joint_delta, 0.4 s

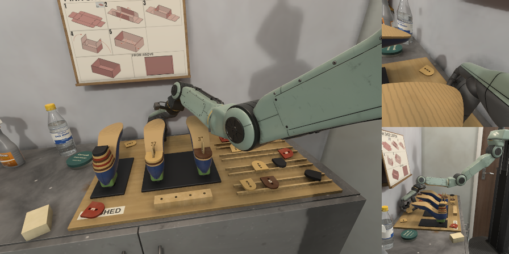R joints 0 47 50 21 -63 -9, 852 100 32, -5 26 -96, 98 18 -1, 28, tips 22 23 130, 22 88 130, 8 52 84, -14 49 75. Torso joints 582. Base. Camera 144 282 423, 80 -41 -43, -47 -88 -5

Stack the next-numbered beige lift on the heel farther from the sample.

R508425725424368635485t500508497i501492498m500501496r500501496 B500500500
